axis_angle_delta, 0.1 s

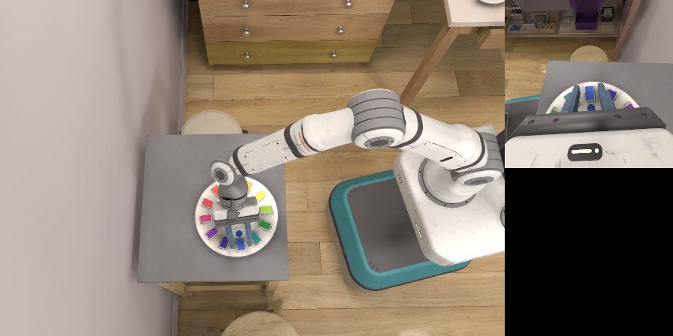R 656 39 852, 5 66 -75, 100 -9 -1, 34. Base. Camera 675 260 2072, -7 -32 -95, -97 24 0

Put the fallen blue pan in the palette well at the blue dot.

position: 0.0 -1.1 3.3
base: 0.0 0.0 0.0
